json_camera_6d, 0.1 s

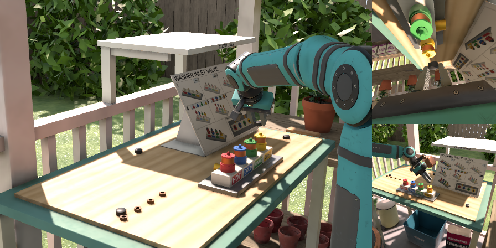R 218 -12 1414, 28 56 78, -89 -15 42, 23. Base. Camera 517, 2 -96 -27
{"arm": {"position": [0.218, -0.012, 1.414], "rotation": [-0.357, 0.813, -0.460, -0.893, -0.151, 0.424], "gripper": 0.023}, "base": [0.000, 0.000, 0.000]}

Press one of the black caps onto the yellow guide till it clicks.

{"arm": {"position": [0.227, -0.006, 1.416], "rotation": [-0.388, 0.809, -0.441, -0.867, -0.158, 0.473], "gripper": 0.017}, "base": [0.000, 0.000, 0.000]}
